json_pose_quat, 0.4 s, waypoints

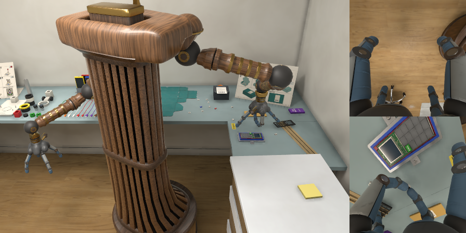R 549 -489 818, 0 -1 -100, 76 64 0, 2, tips 0 -11 163, 137 0 165, 0 11 163, -141 0 162. L -333 622 663, 0 0 -100, 96 -27 0, 195, tips 0 110 179, 110 0 179, 0 -110 179, -110 0 179. Base. Camera -1053 -930 1866, 70 48 -52, 54 -84 -4
{"right": {"position": [0.549, -0.489, 0.818], "rotation": [0.003, 0.422, 0.907, -0.002], "gripper": 0.002, "thumb": [0.000, -0.011, 0.163], "index": [0.137, 0.000, 0.165], "middle": [0.000, 0.011, 0.163], "ring": [-0.141, 0.000, 0.162]}, "left": {"position": [-0.333, 0.622, 0.663], "rotation": [0.000, -0.797, -0.604, -0.002], "gripper": 0.195, "thumb": [0.000, 0.110, 0.179], "index": [0.110, 0.000, 0.179], "middle": [0.000, -0.110, 0.179], "ring": [-0.110, 0.000, 0.179]}, "base": [0.000, 0.000, 0.000]}

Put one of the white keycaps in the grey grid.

{"right": {"position": [0.471, -0.459, 0.818], "rotation": [-0.001, 0.037, 0.999, 0.001], "gripper": 0.000, "thumb": [0.000, -0.010, 0.162], "middle": [0.000, 0.008, 0.161], "ring": [-0.142, 0.000, 0.162]}, "left": {"position": [-0.334, 0.621, 0.663], "rotation": [-0.002, -0.798, -0.602, -0.001]}}
